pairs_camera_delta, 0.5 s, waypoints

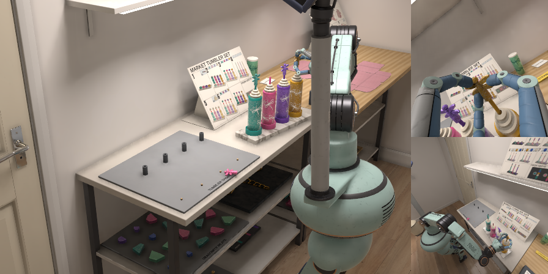R 408 -352 2440, -73 -35 59, 27 64 72, 27, tips 0 -21 133, 21 9 133, -18 9 133. Base. Camera 1057, 0 -90 -44

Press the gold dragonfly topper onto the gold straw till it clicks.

position x=+1 y=+16 z=+7 rotation rx=+0.5 ry=-1.2 rz=+0.2 grip=-15 thumb thumb_x=+0 thumb_y=+5 thumb_z=-2 index index_x=-8 index_y=-4 index_z=-4 middle middle_x=+6 middle_y=-1 middle_z=-3
